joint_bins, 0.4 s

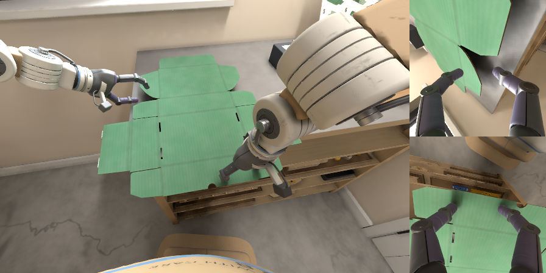R joints 122 6 -103 126 -67 8 96, 304 -76 4, 15 6 -99, -40 92 0, 70, tips 0 -44 146, 0 43 147. L joints 92 59 -87 102 -43 0 66, 541 243 43, 55 -52 -65, -17 70 -70, 50, tips 0 34 147, 0 -33 147. Torso joints 389. Base. Head 3 52. Camera 108 7 391, 61 4 -79, 6 -100 0

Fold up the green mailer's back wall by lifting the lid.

128 128 128 128 128 128 128 142 128 128 128 128 128 128 108 112 135 120 158 125 132 103 128 128 128 128 128 128 128 128 128 128 128 128
